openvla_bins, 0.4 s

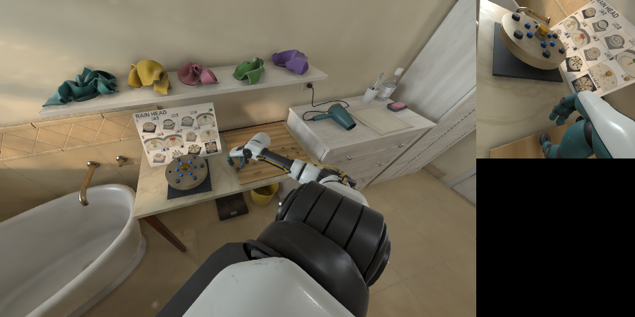R -8 36 845, 0 67 74, -89 -34 30, 34, tips 15 22 124, 24 71 125, 6 71 125, -10 40 66, -22 39 59. Base. Head -47 48. Camera 1558, 0 -67 -74

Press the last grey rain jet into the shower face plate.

133 128 131 128 128 128 92 128 128 128 128 128 128 128 128 128 128 128 128 128 128 128 128 128 128 128 128
